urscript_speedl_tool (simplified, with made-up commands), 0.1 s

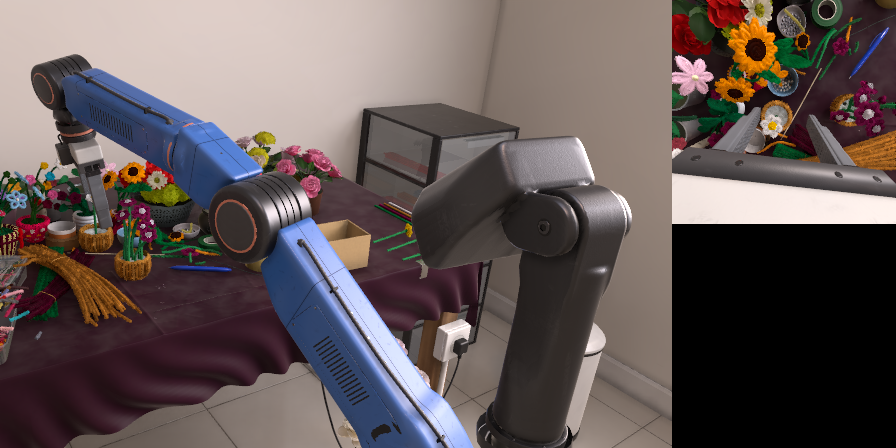R -438 513 1199, 13 98 14, 53 5 -85, 83. Camera 600, 3 38 92, 100 -9 0

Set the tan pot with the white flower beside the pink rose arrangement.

speedl(in_tool([-0.014, -0.033, 0.035, -0.19, -0.28, 0.55]), a=5)
rq_move(91)
